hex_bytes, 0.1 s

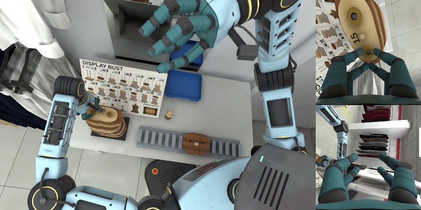R 22 239 181, -86 25 -45, -23 -97 -11, 44, tips 19 -30 131, 19 30 131, -19 30 131, -19 -30 131. L -221 737 234, 0 100 0, -47 0 -88, 18, tips 19 17 131, 19 -17 131, -19 -5 127, -19 7 127. Base. Camera 1006, 9 94 34, 100 -9 0

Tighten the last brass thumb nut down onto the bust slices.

80080080080080080098E80080080080080080080080080080080080080D7D08018077EAAA2F858008008008007F38008007F380080080F801800800800
